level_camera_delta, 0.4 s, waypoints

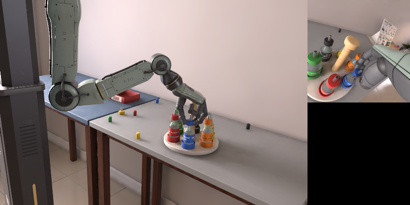R 158 429 1059, 3 100 5, 100 -3 4, 21, tips 19 33 148, 31 72 149, 8 74 149, -13 52 67. Base. Camera 561, 1 32 95, 100 -4 0

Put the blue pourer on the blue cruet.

R498504500500500501486t500501500i500499500m500499500r500500500 B500500500
